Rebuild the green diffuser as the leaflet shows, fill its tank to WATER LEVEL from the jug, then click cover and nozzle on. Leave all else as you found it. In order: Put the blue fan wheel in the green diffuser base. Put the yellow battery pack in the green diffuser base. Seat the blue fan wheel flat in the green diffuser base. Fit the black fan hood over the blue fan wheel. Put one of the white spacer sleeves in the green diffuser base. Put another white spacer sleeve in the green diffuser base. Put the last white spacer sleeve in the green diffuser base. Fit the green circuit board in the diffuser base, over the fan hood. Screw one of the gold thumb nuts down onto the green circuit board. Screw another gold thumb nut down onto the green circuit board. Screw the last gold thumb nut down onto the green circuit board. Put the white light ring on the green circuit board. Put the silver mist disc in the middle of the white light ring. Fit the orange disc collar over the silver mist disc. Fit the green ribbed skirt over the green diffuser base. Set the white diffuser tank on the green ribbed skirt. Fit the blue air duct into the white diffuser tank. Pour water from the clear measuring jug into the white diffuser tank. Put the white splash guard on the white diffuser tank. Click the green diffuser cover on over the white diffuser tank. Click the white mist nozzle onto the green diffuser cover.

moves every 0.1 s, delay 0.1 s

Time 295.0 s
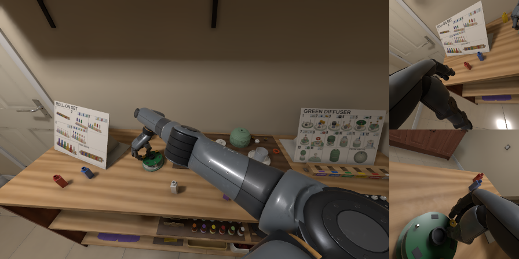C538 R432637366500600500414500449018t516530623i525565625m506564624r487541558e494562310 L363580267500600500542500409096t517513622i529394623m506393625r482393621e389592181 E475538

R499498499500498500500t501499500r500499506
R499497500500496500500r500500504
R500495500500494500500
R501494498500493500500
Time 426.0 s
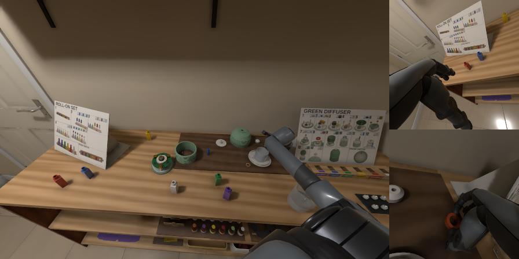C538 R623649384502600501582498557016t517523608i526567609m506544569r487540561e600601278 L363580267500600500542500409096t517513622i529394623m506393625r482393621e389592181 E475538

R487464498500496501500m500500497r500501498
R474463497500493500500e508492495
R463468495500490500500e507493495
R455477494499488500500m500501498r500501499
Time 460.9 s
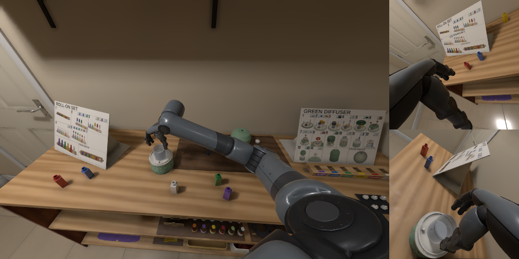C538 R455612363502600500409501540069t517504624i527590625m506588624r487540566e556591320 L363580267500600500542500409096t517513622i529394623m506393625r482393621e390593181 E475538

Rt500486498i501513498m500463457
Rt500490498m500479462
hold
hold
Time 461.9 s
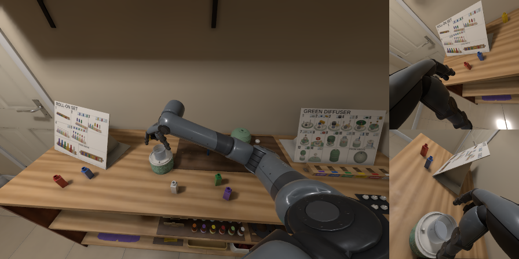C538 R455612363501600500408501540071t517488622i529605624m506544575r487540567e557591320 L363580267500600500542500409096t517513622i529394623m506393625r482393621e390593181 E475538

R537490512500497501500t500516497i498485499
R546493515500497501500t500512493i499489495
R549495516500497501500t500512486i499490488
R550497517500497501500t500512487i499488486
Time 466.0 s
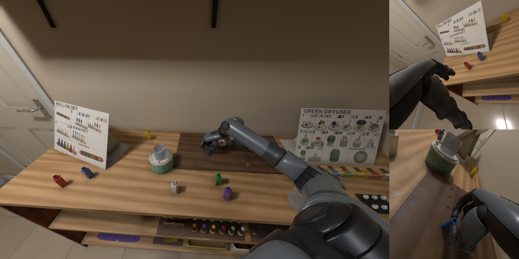C538 R519641381496600501404495527002t517531607i525556608m506544572r487540564e591594301 L363580267500600500542500409096t517513622i529394623m506393625r482393621e389593181 E475538

R500495500m500500497r500500497
R500488500m500500497r500500497
R499476500m500500497r500500497
R497464499
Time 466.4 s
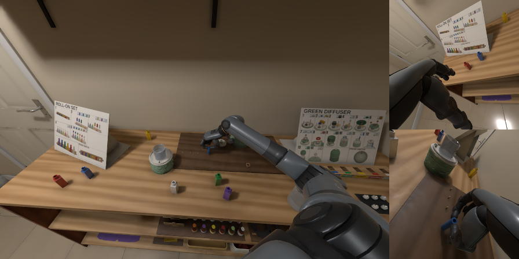C538 R519635381495600502404495527002t517532607i525556609m506544569r487540560e592592301 L363580267500600500542500409096t517513622i529394623m506393625r482393621e389593181 E475538

R493456497m500500497r500501497
R487453494t501503499i500497498m500500497
R479454491t501502500i500498499r500501499
R471459488m500501500r500501501
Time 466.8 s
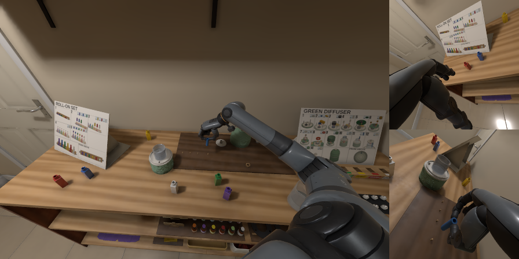C538 R513616379496600502404495527002t517531607i525556609m506544565r487541558e592586305 L363580267500600500542500409096t517513622i529394623m506393625r482393621e389592181 E475538

R464466485m500500501
R459475482t501503499m500500502
R454483480
R452491479
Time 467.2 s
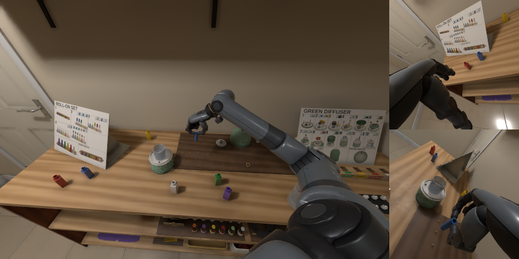C538 R496604371496600501404496527003t517531608i525556609m506544567r487542559e586584311 L363580267500600500542500409096t517513622i529394623m506393625r482393621e389592181 E475538

R452497479
R452500479
R451502478r500499501
R452505478
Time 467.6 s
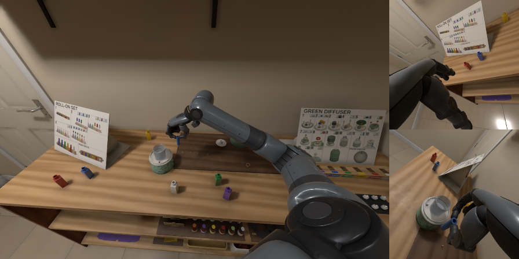C538 R477603363496600501404496527003t517531608i525556609m506544567r487542559e577586316 L363580267500600500542500409096t517513622i529394623m506393625r482393621e389592181 E475538

R454510480t501504498i500497498
R458516482t501503499
R469522486t501504499m500500499r500501499
R486525493i500496498
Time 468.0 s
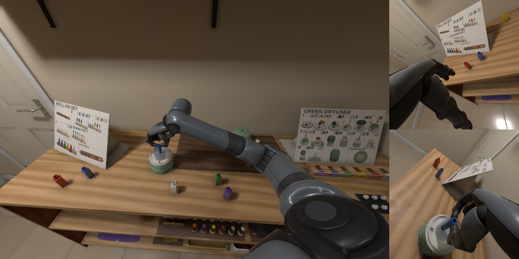C538 R456610354496600501404496526002t517531607i525556609m506544567r487541560e562591319 L363580267500600500542500409096t517513622i529394623m506393625r482393621e390592181 E475538

R498521498t501505498m500500498r500501498
Rt501504498m500501498r500501498
Rt501502499i500498499m500500499r500500499
R501500500m500500501r500500501
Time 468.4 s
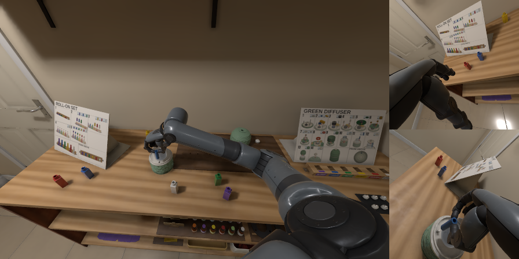C538 R455615354495600501404495526002t517531607i525556609m506545565r486543558e562593318 L363580267500600500542500409096t517513622i529394623m506393625r482393621e389592181 E475538

Rr500499502
R500503500t500503499m500500502
R501507501498500498500
R501510501
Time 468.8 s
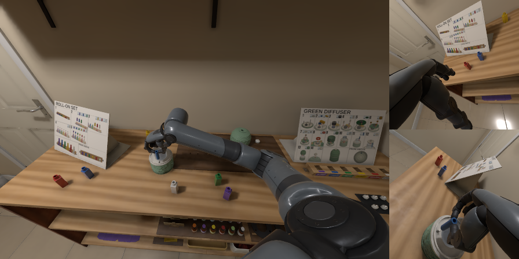C538 R455617354497600500404497527003t517531607i525556609m506544567r487542559e562594318 L363580267500600500542500409096t517513622i529394623m506393625r482393621e389593181 E475538

R500511500499500498500
R500511500
R499507501
R499506501
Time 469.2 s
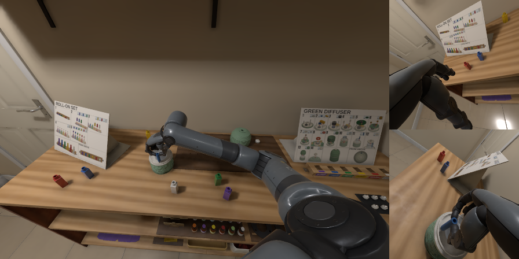C538 R455621354499600499404499527002t516531607i525556609m506545567r487542559e561594317 L363580267500600500542500409096t517513622i529394623m506393625r482393621e390593181 E475538

R500506500
R501507499i500497499
Ri500497499
Rt501502500i500498499
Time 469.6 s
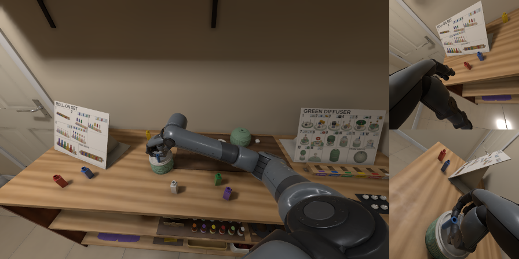C538 R455623354498600499404499527002t516532607i525555608m506545567r487542559e561595317 L363580267500600500542500409096t517513622i529394623m506393625r482393621e389592181 E475538

Rt501503500i500497499
R500499500
R500500500t501503499
R500502500
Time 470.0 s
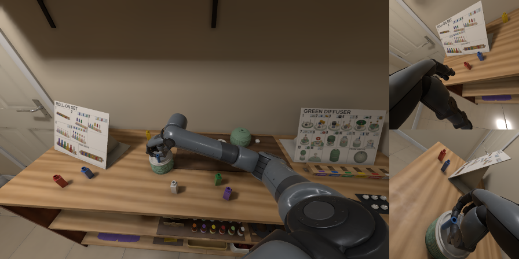C538 R455623354498600499404499527001t517532608i525555609m506545567r487542559e561595317 L363580267500600500542500409096t517513622i529394623m506393625r482393621e389593181 E475538

R500503500
hold
Rt501504498i500496498
Rt501505498m500500499r500500499
Ri499495498m500500498r500501498
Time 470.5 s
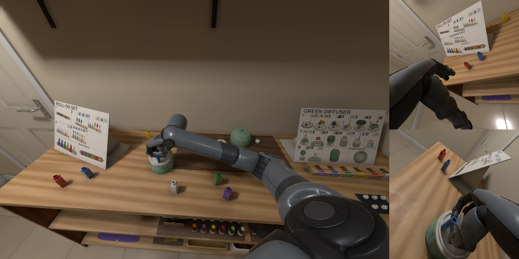C538 R455624354498600499404498527001t517532608i525555609m506544567r487542559e561595317 L363580267500600500542500409096t517513622i529394623m506393625r482393621e389593181 E475538

Rt501503499i500498499m500500499r500500499
Rt501500500i500501500m500500501r500500501
Rt500499500m500500501
Rt500498500i500502500
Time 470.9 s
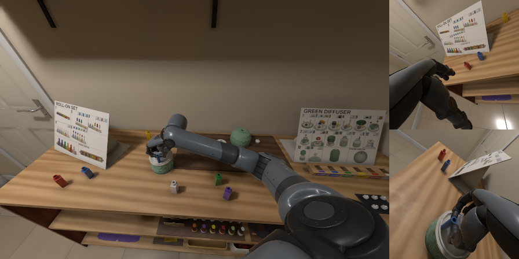C538 R455624354498600499404498527002t517532608i525556609m506544567r487542559e561595317 L363580267500600500542500409096t517513622i529394623m506393625r482393621e389593181 E475538

Rt500497500i500502500
Rt500497500i500503500
Rt501496500i501507500m500499503r500499503
Rt501499500m500499506r500499505
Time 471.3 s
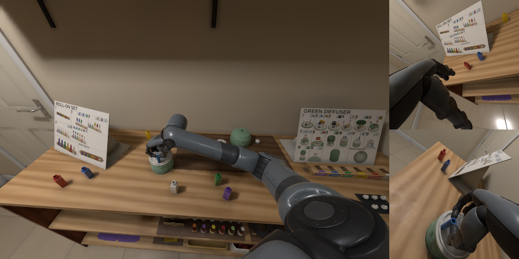C538 R455624354498600499404498527006t516529608i525559609m506544567r487542560e561595317 L363580267500600500542500409096t517513622i529394623m506393625r482393621e389593181 E475538

Rm500500507r500499505
Rm500501507r500499504
Rm500501506
Rm500501505
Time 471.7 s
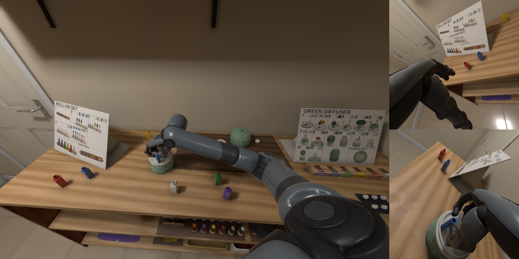C538 R455624354498600499404498527009t517528608i526564609m506544575r487540565e561595317 L363580267500600500542500409096t517513622i529394623m506393625r482393621e389593181 E475538

R500501500r500500501
hold
R500496500
R500488500m500500501
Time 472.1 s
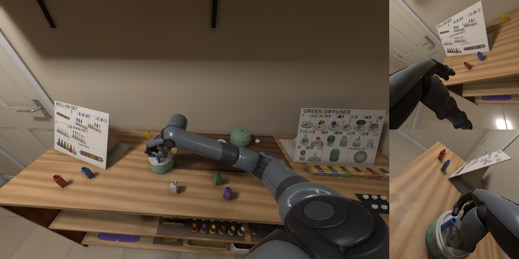C538 R455623354498600499404498527010t517528608i526564609m506544578r487540567e561595317 L363580267500600500542500409096t517513622i529394623m506393625r482393621e389593181 E475538

R500476501499501500500m500500498
R503463501499502500500m500500497
R510455501499504500500
R518453502499507500500
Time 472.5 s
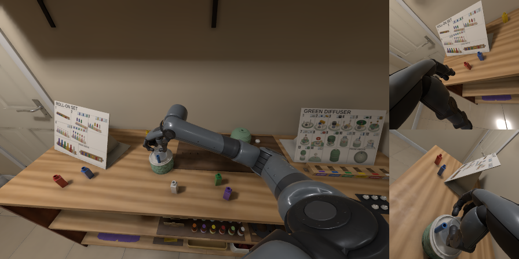C538 R457608354498600498405499530010t517528608i526564609m506544576r487540567e562590320 L363580267500600500542500409096t517513622i529394623m506393625r482393621e390592181 E475538

R529457504498510500500
R539465505497513501500
R547476506496515501500
R552487506496516501500
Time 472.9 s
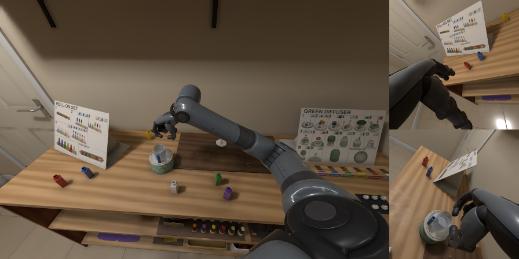C538 R473593356496600495412499548010t517528608i526564609m506544576r487540567e573586318 L363580267500600500542500409096t517513622i529394623m506393625r482393621e390593181 E475538

R554494506496516502500
R554498506497515502500
R553500506497514501500
R553500506497514501500
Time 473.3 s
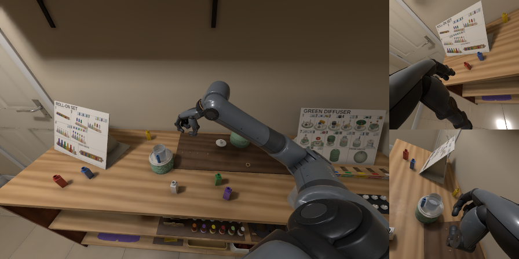C538 R497591359491599492425498567010t517528608i526564609m506544576r487540567e590585307 L363580267500600500542500409096t517513622i529394623m506393625r482393621e389593181 E475538

R547500506497513501500
R536501504498510501500
R523501503499506500500
R510501502
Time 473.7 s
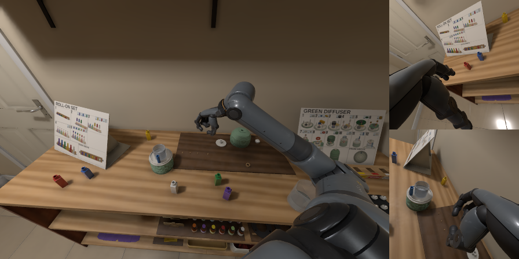C538 R512591360487599491436499577010t517528608i526564609m506544576r487540567e598586299 L363580267500600500542500409096t517513622i529394623m506393625r482393621e389593181 E475538

hold
R499500500500500500500
R500500500
hold
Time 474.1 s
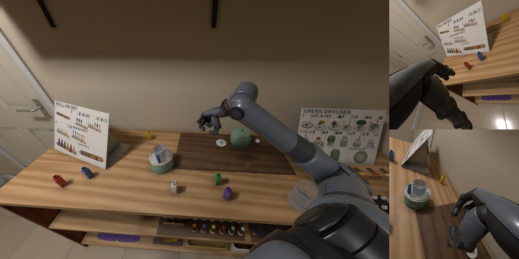C538 R514591360487599491437499577010t517528608i526564609m506544576r487540567e599586297 L363580267500600500542500409096t517513622i529394623m506393625r482393621e390593181 E475538

B500500496
B500500486
B500500471
L501500501 B500500455
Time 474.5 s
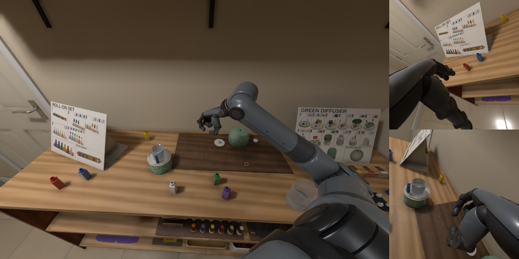C538 R514591361488599491437499577010t517528608i526564609m506544576r487540567e600586298 L363580267500600500542500409096t517513622i529394623m506393625r482393621e390593181 E475538

R503500501 L502499502 B500500443
L502499502 B500500435
R502500500500501500500 B500500431
L500500500 B500500428
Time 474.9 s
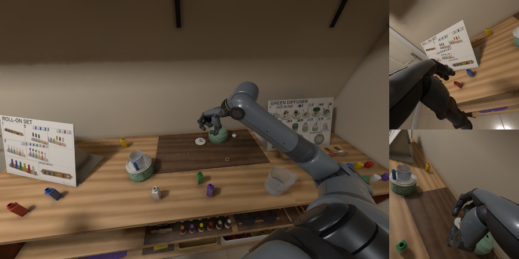C538 R514591361487599491437499578010t517528608i526564609m506544576r487540567e597586300 L363580268500600500542500409096t517513622i529394623m506393625r482393621e390592178 E475538

B499500430
B499500434
B500500442
B500500453
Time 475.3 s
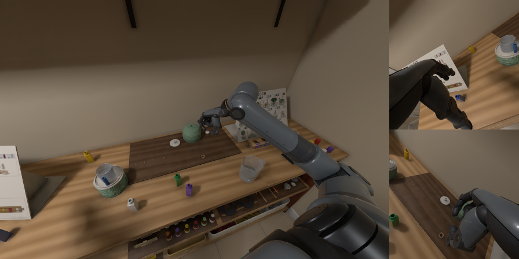C538 R514591361487599491437499578010t517528608i526564609m506544576r487540567e599586297 L363580268500600500542500409096t517513622i529394623m506393625r482393621e389592181 E475538

R498500500 B499500466
L499500498 B499500481
hold
R498500499500499500500 L499500498
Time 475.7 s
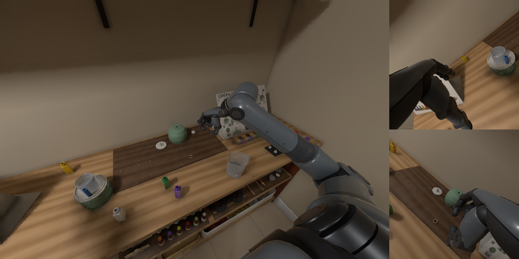C538 R514591361487599491437499578010t517528608i526564609m506544576r487540567e599586297 L363580268500600500542500409096t517513622i529394623m506393625r482393621e389592181 E475538

hold
hold
L500500500
hold
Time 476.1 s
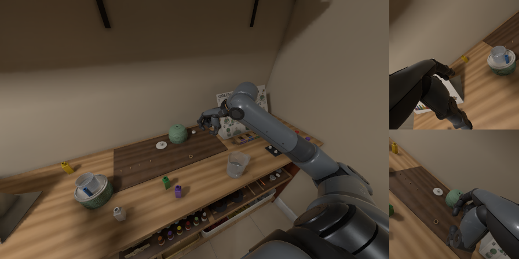C538 R513591361487599491437499577010t517528608i526564609m506544576r487540567e599586297 L363580267500600500542500409096t517513622i529394623m506393625r482393621e389592181 E475538

hold
hold
hold
E486502
E460506
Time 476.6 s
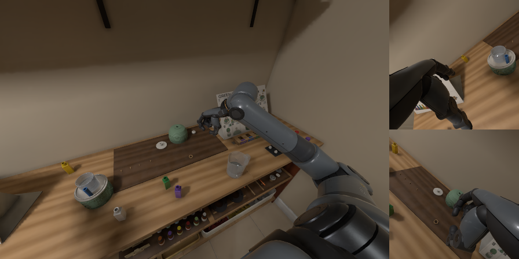C538 R512591361488599491436499577010t517528608i526564609m506544576r487540567e598586299 L362580266500600500543500410096t517513622i529394623m506393625r482393621e390592180 E474538

E432510
E417512
E423511
E449508
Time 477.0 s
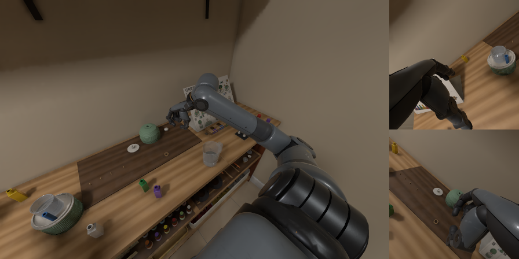C541 R470590359491599487415499553010t517528608i526564609m506544576r487540567e571585326 L357579222500600500569500428096t517513622i529394623m506393625r482393621e410591149 E456541

hold
hold
hold
hold
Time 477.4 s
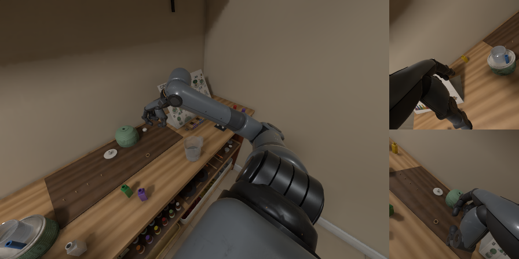C542 R459590356492599487411499546010t517528608i526564609m506544576r487540567e562585332 L358579210500600500575500434096t517513622i529394623m506393625r482393621e417591141 E451542

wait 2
R506496503499501500500t500497500i500503500
R514493507498502501500t500492501i501508500
R527493513496504502500t500488501i501513500
R539495517495506503500t500484507i501516507
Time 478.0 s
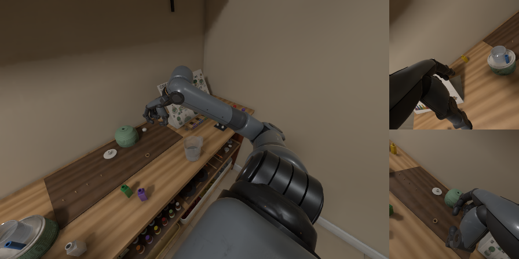C542 R463588358491598485412499548017t517523608i526569609m506544576r487540567e566585330 L358579210500600500575500434096t517513622i529394623m506393625r482393621e417591141 E451542

R548497517494507503500t499484513i501518515
R552499514493507503500t499482514i501518514
R554502509494507504500t500483508i501516507
R554506504494507504500t501484502i501511502
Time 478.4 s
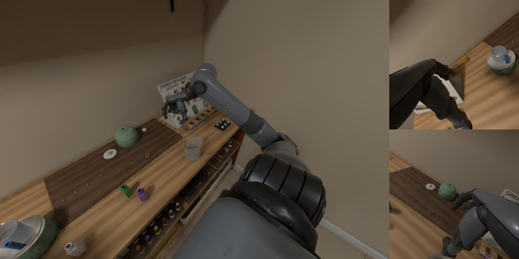C542 R484587364483596477418499557051t516502623i528593624m506544576r487540567e575592317 L358579210500600500575500434096t517513622i529394623m506393625r482393621e417591141 E451542

R552515499493507503500i501510499
R547525496494506503500t500493499
R537536495495505503500
R525542496496504502500
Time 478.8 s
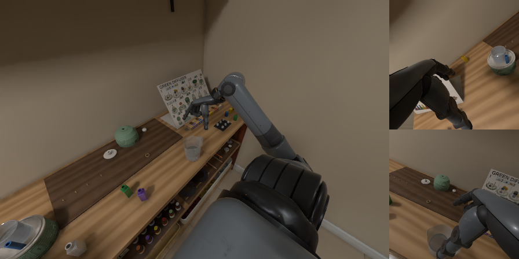C542 R505595364474592471424499565070t517488622i529605624m506544576r487540567e582602299 L358579210500600500575500434096t517513622i529394623m506393625r482393621e417591142 E451542

R513538498498503501500
R505530499
R501517499499500500500
hold
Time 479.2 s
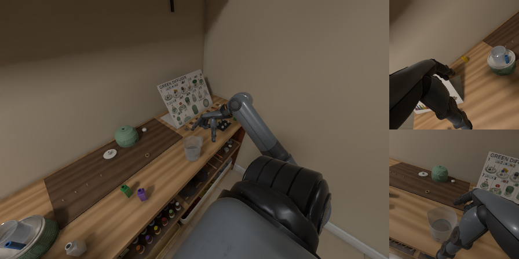C542 R510610363471591469426500568071t517487622i529605624m506544576r487540567e582605291 L358579210500600500575500434096t517513622i529394623m506393625r482393621e417591141 E451542

hold
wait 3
R499500500
hold
hold
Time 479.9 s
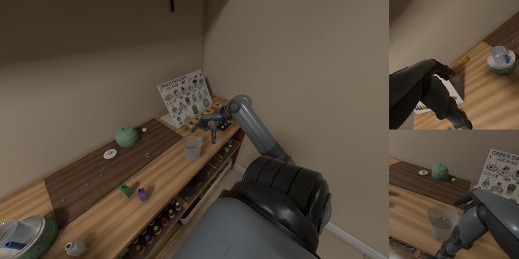C542 R510611362471591469426500568071t517487622i529605624m506544576r487540567e582605291 L358579210500600500575500434096t517513622i529394623m506393625r482393621e417591141 E451542

hold
Rt500499499i500501499
Rt500493497i501508496m500503511r500500506
Rt500486493i502514492m500527533r500510528
Rt500480488i502520487m500565537r497548547
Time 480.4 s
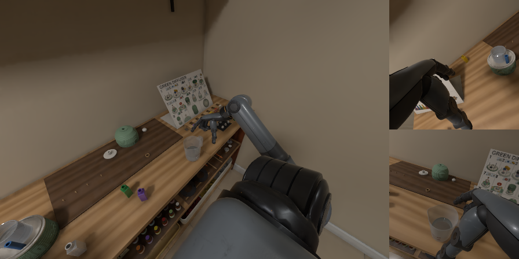C542 R510611362471591469426500568083t517481619i530612620m506549590r487540576e582605291 L358579210500600500575500434096t517513622i529394623m506393625r482393621e417591141 E451542

Rt500483488i502517486m500579519r494575535
Rm500557500r494574510
Rm500526493
Rt500497496m500510495
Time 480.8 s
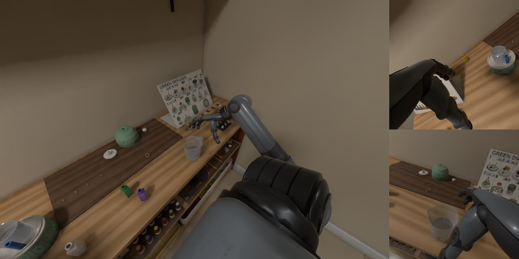C542 R510611362471591469426500568096t517465608i532629607m506625610r481620610e582605291 L358579210500600500575500434096t517513622i529394623m506393625r482393621e417591141 E451542

Rt500498498r499510494
R496500499t500505504i499495505m500496505r500498503
R489500499t500508508i499489509m500489509r501492508
R481500499500499500500t500512509i499489509m500488509
